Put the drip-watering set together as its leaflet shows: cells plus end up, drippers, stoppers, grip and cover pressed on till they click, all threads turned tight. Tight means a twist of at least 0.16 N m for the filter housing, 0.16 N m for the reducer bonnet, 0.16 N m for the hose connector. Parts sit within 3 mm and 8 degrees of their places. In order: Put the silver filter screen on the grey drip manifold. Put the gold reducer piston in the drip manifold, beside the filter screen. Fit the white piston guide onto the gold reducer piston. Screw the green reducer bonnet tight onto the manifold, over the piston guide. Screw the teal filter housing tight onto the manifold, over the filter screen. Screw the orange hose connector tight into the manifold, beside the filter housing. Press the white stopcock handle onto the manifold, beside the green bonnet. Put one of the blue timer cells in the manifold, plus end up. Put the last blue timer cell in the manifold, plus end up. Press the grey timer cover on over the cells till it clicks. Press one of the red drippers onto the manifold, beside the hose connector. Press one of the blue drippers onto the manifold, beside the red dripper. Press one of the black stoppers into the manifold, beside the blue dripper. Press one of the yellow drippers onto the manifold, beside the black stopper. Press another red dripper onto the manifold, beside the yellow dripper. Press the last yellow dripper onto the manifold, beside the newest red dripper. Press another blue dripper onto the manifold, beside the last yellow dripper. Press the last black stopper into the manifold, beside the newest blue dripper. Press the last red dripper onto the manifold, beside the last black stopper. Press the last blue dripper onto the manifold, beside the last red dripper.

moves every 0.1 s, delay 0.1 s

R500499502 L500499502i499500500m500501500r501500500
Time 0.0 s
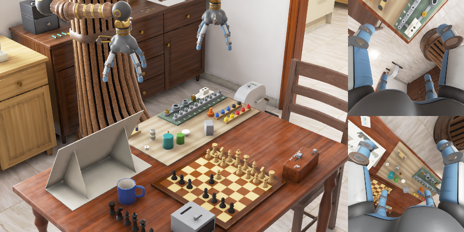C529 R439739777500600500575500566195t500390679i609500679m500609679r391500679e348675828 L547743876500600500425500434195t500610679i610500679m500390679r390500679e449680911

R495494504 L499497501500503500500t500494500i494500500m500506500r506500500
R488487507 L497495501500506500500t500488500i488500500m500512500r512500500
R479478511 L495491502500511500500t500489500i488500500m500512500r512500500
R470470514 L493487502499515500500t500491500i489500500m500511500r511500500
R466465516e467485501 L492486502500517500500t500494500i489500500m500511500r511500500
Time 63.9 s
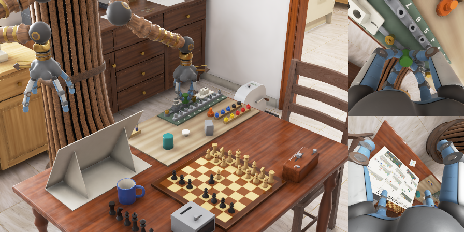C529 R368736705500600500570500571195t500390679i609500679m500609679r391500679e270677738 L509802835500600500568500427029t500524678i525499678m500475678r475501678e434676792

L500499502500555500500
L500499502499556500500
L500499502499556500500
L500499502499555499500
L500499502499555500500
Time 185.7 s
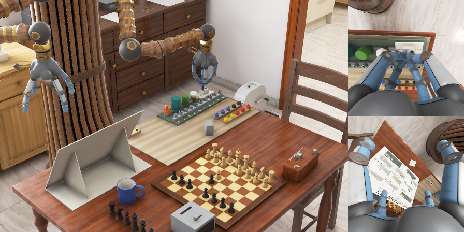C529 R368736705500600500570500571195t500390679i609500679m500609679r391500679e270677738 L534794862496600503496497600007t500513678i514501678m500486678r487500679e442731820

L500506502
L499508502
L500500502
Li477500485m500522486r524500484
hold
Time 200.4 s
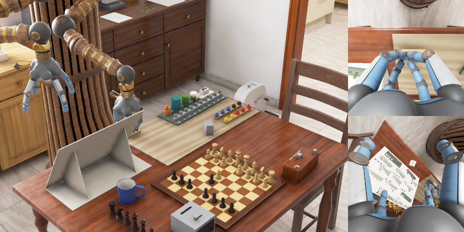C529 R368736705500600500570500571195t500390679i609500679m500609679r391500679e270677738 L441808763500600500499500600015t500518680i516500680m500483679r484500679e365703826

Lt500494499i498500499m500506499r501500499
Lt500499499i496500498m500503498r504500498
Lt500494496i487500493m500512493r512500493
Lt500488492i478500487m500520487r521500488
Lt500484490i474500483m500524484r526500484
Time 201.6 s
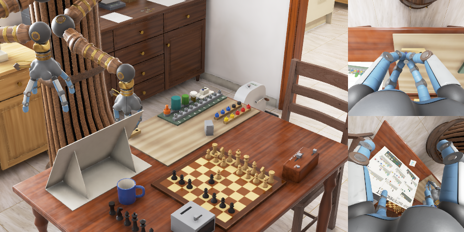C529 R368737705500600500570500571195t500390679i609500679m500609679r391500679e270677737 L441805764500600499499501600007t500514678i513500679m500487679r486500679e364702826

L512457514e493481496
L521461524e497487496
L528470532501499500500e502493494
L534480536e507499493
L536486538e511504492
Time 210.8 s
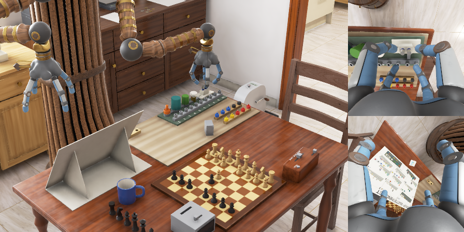C529 R368736705500600500570500571195t500390679i609500679m500609679r391500679e270677738 L538794862500600500496500600074t500547679i546500679m500454678r454500678e444731820

L499500451500499500500e485484485
L499500449
L499499449
L499499449499499500500
L500499449e493484488
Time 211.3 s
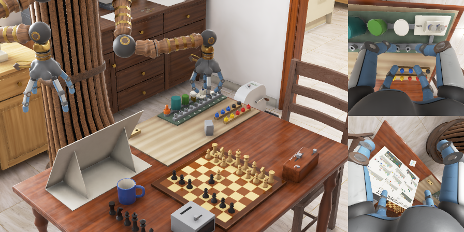C529 R368737705500600500570500571195t500390679i609500679m500609679r391500679e270677738 L537794834500600500495500600075t500548679i548500679m500452678r452500679e436723813

L499499448500499500500e494483488
L499500448500499500500e495485490
L499499449e497487491
L499499449499499499500e499487491
L499499449e502487492
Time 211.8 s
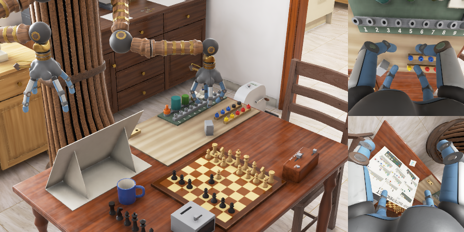C529 R368737705500600500570500571195t500390679i609500679m500609679r391500679e270677738 L537794805499600500492500600075t500548679i548500679m500452678r452500679e433715807

L499499449499499500500e505488493
L499500450e508488493
L499502452e509490494
L499505456499499499500e510492496
L500511472
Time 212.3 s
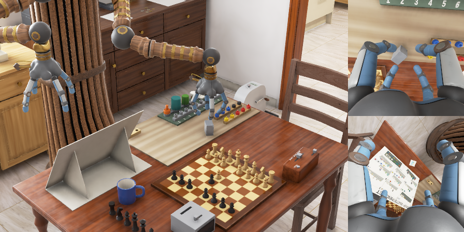C529 R368737705500600500570500571195t500390679i609500679m500609679r391500679e270677738 L536795777499600500491499600075t500548679i548500679m500452678r452500679e436708803

L500514488
L500510498
hold
hold
hold
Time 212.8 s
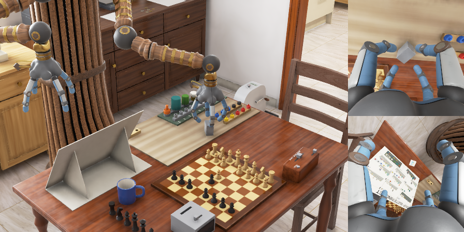C529 R368736705500600500570500571195t500390679i609500679m500609679r391500679e270677738 L536799771500600500490500600076t500548679i548500679m500452678r452500679e439708804

L500500501
hold
hold
hold
hold
L500506502500499500500t500497500i498500500m500502500r502500500
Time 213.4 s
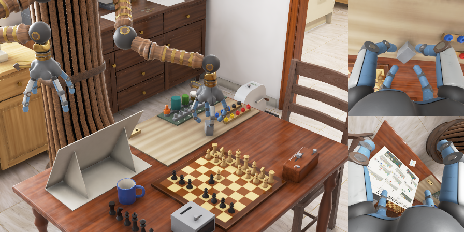C529 R368736705500600500570500571195t500390679i609500679m500609679r391500679e270677738 L536799771500600500490500600076t500548679i548500679m500452678r452500679e439709804

L500514502t500495500i496500500m500504500r504500500
L500517502500499500500t500495500
L500514501t500495500i496500500m500504500r504500500
L500510501t500495500i496500500m500504500r504500500
L499505501t500495500i496500500m500504500r504500500
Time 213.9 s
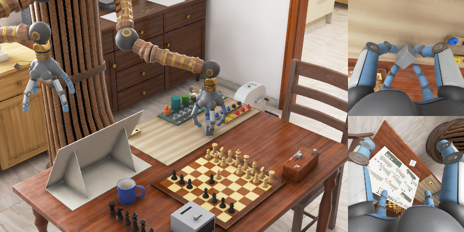C529 R368736705500600500570500571195t500390679i609500679m500609679r391500679e270677738 L536806771500600500489500599065t500541679i544500679m500456678r457500679e440711806

L499501501t500495500i496500500m500504500r504500500
Lt500495500i496500500m500504500r504500500
Lt500495500i496500500m500504500r504500500
Lt500495500i496500500m500504500r504500500
Lt500495500i496500500m500504500r504500500
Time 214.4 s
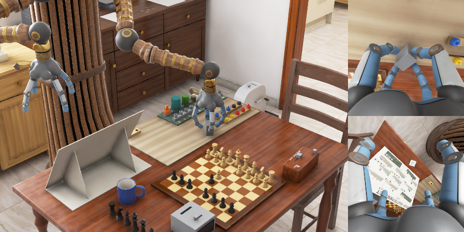C529 R368736705500600500570500571195t500390679i609500679m500609679r391500679e270677738 L536807771500600500489500599052t500534679i538500679m500462678r462500679e441712806

Lt500500499i496500500m500499500r504500500
Lt500501499i496500500r504500500
Li496500500r504500500
Li496500500r504500500
Li496500500r504500500
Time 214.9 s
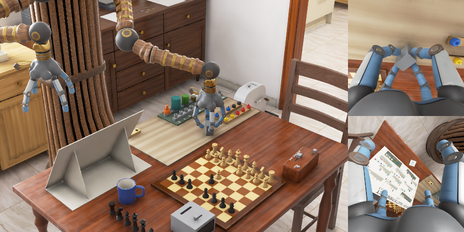C529 R368736705500600500570500571195t500390679i609500679m500609679r391500679e270677738 L536807771500600500489500599053t500534679i532500679m500461679r468500679e441712806

Li495500500r504500500
Li495500500r505500500
Li495500500r505500500
Li495500500r505500500
Li500499500r502500500
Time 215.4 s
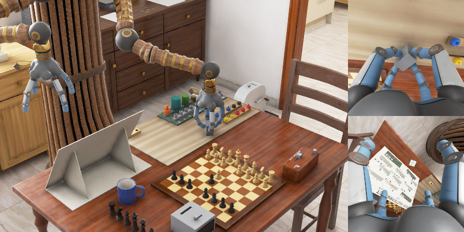C529 R368736705500600500570500571195t500390679i609500679m500609679r391500679e270677738 L536807771500600500489500599053t500534679i527500679m500461679r474500679e441712806

Lt500492496i487500493m500513495r513500493
Lt500482492i474500485m500526488r525500485
Lt500476487i465500477m500535481r534500477
Lt500478488m500533482
Lm500532483r532500479
Li467500479
Lt500479489
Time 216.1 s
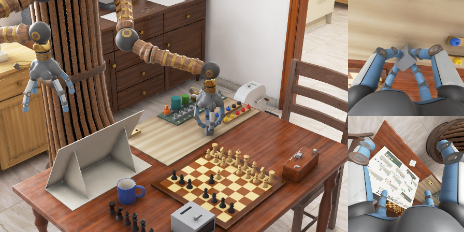C529 R368736705500600500570500571195t500390679i609500679m500609679r391500679e270677738 L536807771500600500489500599046t500531677i524500678m500464677r476500678e441712806

hold
L500497502500499500500
L500487503500494500500e500491494
L500476505499487500500e496485491
L500465515500478500500e492482490
L500460528500470500500e489481489
L499466539500467501500e489483491
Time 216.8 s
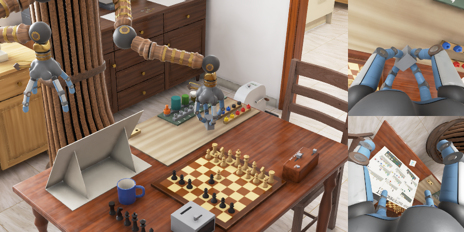C529 R368736705500600500570500571195t500390679i609500679m500609679r391500679e270677738 L536798774500600500470501595046t500531677i524500678m500464677r476500678e438707803

L499476548501466501500e493487493
L500484553501466501500e496490495
L500490555501466501500e499493497
L500495555501466501500e503494498
L500498556501466501500e506495498
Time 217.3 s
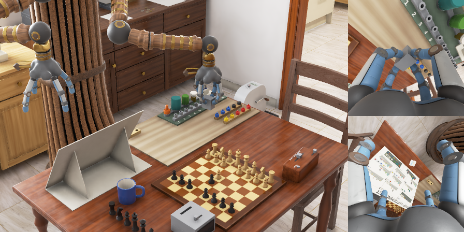C529 R368736705500600500570500571195t500390679i609500679m500609679r391500679e270677738 L536786799500600499419501559046t500531677i524500678m500464677r476500678e433700799

L500500557501466501500e509495498
L499500556501466500500e512495498
L499499555501466500500
L500499556500466500500
L500500556500466501500
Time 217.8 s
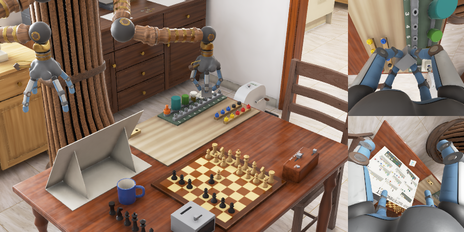C529 R368737705500600500570500571195t500390679i609500679m500609679r391500679e270677738 L535785828500600499400500498046t500531677i524500678m500464677r476500678e438697798

L500500555501466501500e527493500
L499500554501467500500e529491501
L499501552501469500500e529494503
L499505540501475500500e524499505
L500511526500483500500e516503505
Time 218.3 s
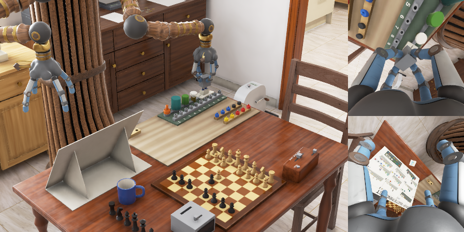C529 R368736705500600500570500571195t500390679i609500679m500609679r391500679e270677738 L535786858500600499421500439046t500531677i524500678m500464677r476500678e453694799

L500516513500491500500
L500519504
L500513501
hold
hold
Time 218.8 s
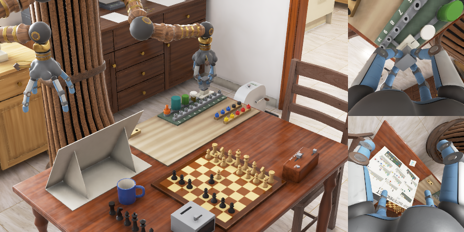C529 R368737705500600500570500571195t500390679i609500679m500609679r391500679e270677738 L535793864500600500432500426046t500531677i524500678m500464677r476500678e458697801

hold
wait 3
L500501501
L500503501
L500505501501499500500
L500505501r531500481
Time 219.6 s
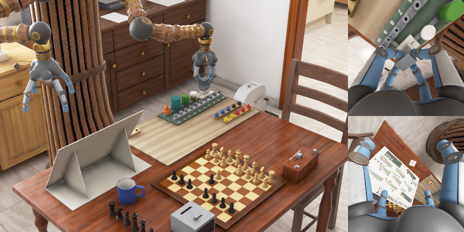C529 R368736705500600500570500571195t500390679i609500679m500609679r391500679e270677738 L535794864500600500432500427046t500531677i524500678m500464677r476500678e458697801

L500505501500500500500
L500505502
L500505502
L500505502
L500505501
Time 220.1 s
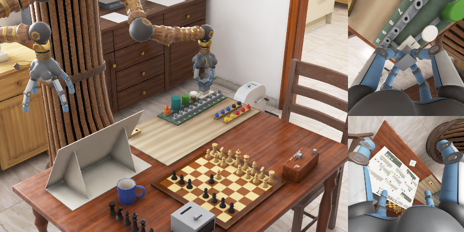C529 R368736705500600500570500571195t500390679i609500679m500609679r391500679e270677738 L535797864500600500432500426046t500531677i524500678m500464677r476500678e457699802

L500505501
L500504501
L500504502
L500505502
L500505501
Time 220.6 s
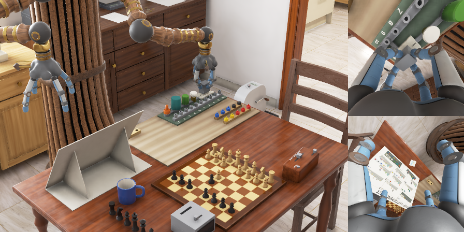C529 R368736705500600500570500571195t500390679i609500679m500609679r391500679e270677738 L535800864500600501432500426046t500531677i524500678m500464677r476500678e457700803

L500505501
L500505501
L499505501
L499505501
L500507501
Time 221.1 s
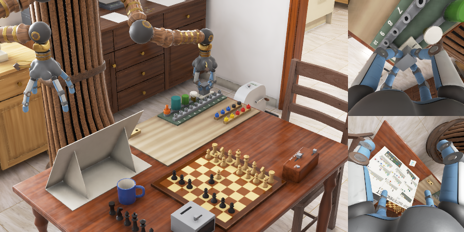C529 R368736705500600500570500571195t500390679i609500679m500609679r391500679e270677738 L535802864500600500432500426046t500531677i524500678m500464677r476500678e457701803

L500510501
L500511501r532500479
L501500501
L500500501
hold
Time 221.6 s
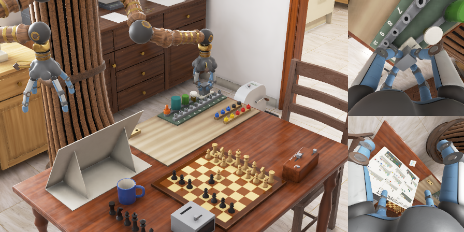C529 R368737705500600500570500571195t500390679i609500679m500609679r391500679e270677738 L535802864500600500432500426046t500531677i524500678m500464677r476500678e457702803

L500501501
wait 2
L500500501t500481490i470500482m500529485r530500482
Lt500491496i486500493m500514495r514500493
L500499501t500501500i499500500m500500501r500500501
L499497501t500501500i501500500m500499500r499500500
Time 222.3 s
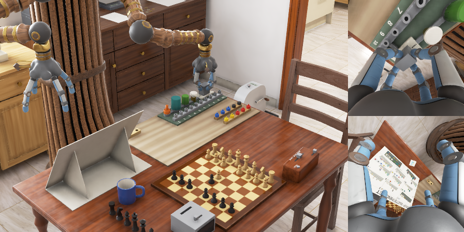C529 R368736705500600500570500571195t500390679i609500679m500609679r391500679e270677738 L535802864500600500432500426047t500531677i524500678m500464677r476500678e457702803

L499487501t500501500i501500500m500499500r499500500
L500478500500501500500t500502500i501500499m500499499r499500499
L505477495500509500500t500504500i503500499m500497499r497500499
L510483488500518501500t500507501i513500500m500493500r486500500
L517492479500528501500i513500501m500494501e497506502
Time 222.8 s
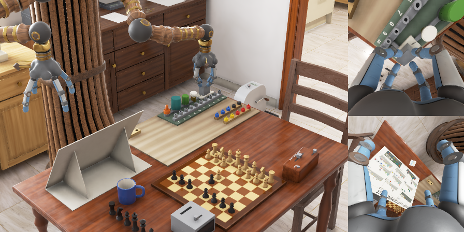C529 R368736705500600500570500571195t500390679i609500679m500609679r391500679e270677738 L536795863501600500428501430053t500534678i527500678m500461678r473500678e456699802

L523498471499536500500m500497501r489500501e497510504
L525500467499539500500i505500501m500501501e498513506
L525500467500540500500i502500500m500503500e500514507
L525499467499540500500m500503500e503513508
L525500467499540500500t500501500e506513509
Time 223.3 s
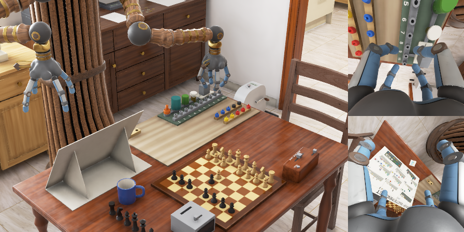C529 R368736705500600500570500571195t500390679i609500679m500609679r391500679e270677738 L548793847499600501401500489063t500540678i540500679m500457679r460500679e455705804

L526500467499539499500e509510508
L526500467499539499500e511509508
L525500468499539500500e514508509
L525501468498540500500e516506509
L525503468498540499500e518505509
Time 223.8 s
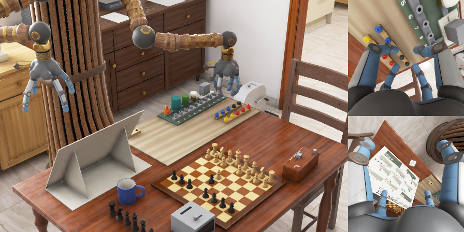C529 R368736705500600500570500571195t500390679i609500679m500609679r391500679e270677738 L562793828499600501420498560062t500541678i540500679m500459679r460500679e461710809

L524508469499539499500e519506511
L522516472499539499500e520509514
L519522477498537499500e519510515
L511524487498528499500e513510513
L504520495498518499500
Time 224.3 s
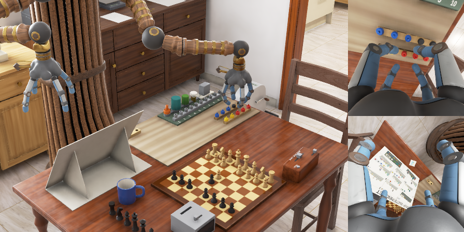C529 R368736705500600500570500571195t500390679i609500679m500609679r391500679e270677738 L574799812499600501482498598062t500541678i540500679m500459679r460500679e471714816

L501511500498509499500
hold
hold
hold
hold
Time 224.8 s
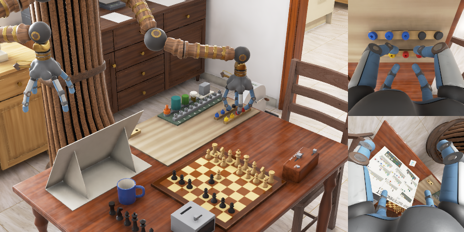C529 R368736705500600500570500571195t500390679i609500679m500609679r391500679e270677738 L575805810500600500500500600062t500541678i540500679m500459679r460500679e473717818

L500507501t500496500i495500500m500504500r505500500
L500514500
L500516500t500496500m500504500
L500514500t500496500i495500500m500504500r505500500
L500510501t500496500i495500500m500504500r505500500
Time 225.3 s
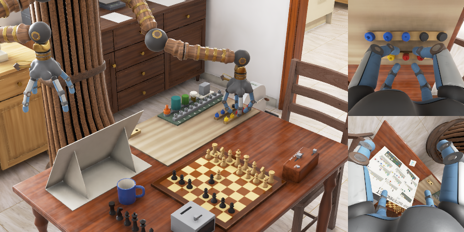C529 R368736705500600500570500571195t500390679i609500679m500609679r391500679e270677738 L575810810500600500499500600055t500537678i536500679m500462679r464500679e474718820

L500505501t500496500i495500500m500504500r505500500
Lt500496500i495500500m500504500r505500500
Lt500496500i495500500m500504500r505500500
Lt500496500i495500500m500504500r505500500
Lt500496500i495500500m500505500r505500500
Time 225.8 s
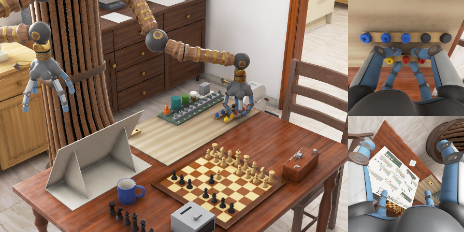C529 R368736705500600500570500571195t500390679i609500679m500609679r391500679e270677738 L575813810500600500499500600043t500531678i529500679m500468679r470500679e474719821

Lt500496500i499500500m500505500r505500500
Lt500496500i500500499m500505500r505500500
L500500501t500501500m500505500r500500499
Lm500505500
Lm500502500
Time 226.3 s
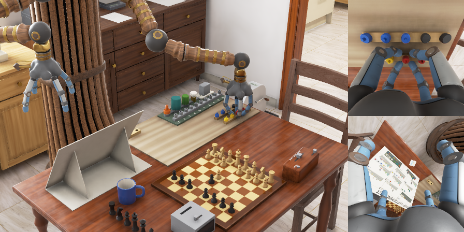C529 R368736705500600500570500571195t500390679i609500679m500609679r391500679e270677738 L575813810500600500499500600033t500527679i528500679m500474679r475499680e474719821

Lt500493498i492499497m500506497r510501497
hold
L500500502i493500497m501505497
Li496500499r506501498
Li495499498m501504498r506501497
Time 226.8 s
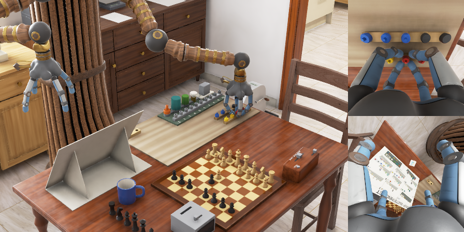C529 R368736705500600500570500571195t500390679i609500679m500609679r391500679e270677738 L575812810500600500499500600025t500524678i524501677m499478677r479499678e474719821

Lt500497498i494499497m501506497r507501496
L499500501500500500500t500496498i493499497m501507497r508502496
L500499501t500496498i492499496m501508496r509502495
L500498501t500495498i491498496m501508496r510502495
L500497502t500495497i490498495m502509495r511502494
L500495502t500494497i489498495m502510495r512502494
L500493501t500493497i489498494m502511494r513503493
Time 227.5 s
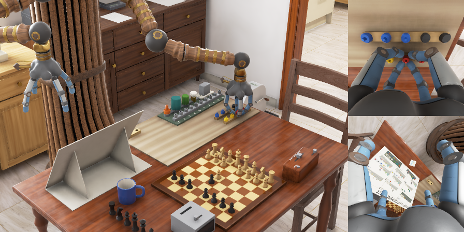C529 R368737705500600500570500571195t500390679i609500679m500609679r391500679e270677738 L575812810500600500499500600022t500522677i523502677m498480677r481497677e474719821

L499484501t500493496i488497493m503512493r513504492e499493493
L496474500t500492496i488496493m503512493r514504492e495490489
L484471498t500492496i487498493m501511494r513502493
L471472497i486498493r514502493
L459481495t500491495i485498492m501512493r515502492
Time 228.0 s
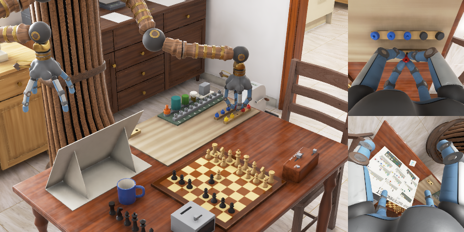C529 R368736705500600500570500571195t500390679i609500679m500609679r391500679e270677738 L572803809500600499499501600015t500520676i519503675m498484674r485497675e469717817

L451491493501499501500t500490495i484498491m501513492r516502491e454506490
L448498492t500490494i483498490m501515492r517502490e452505492
L447500493t500489494i482498489m501516491r518502489e451506496
L447501493t500488493i481498488m501517490r518502488e451506499
L447501493500499501500i479498488m501517489r519502488e452505501
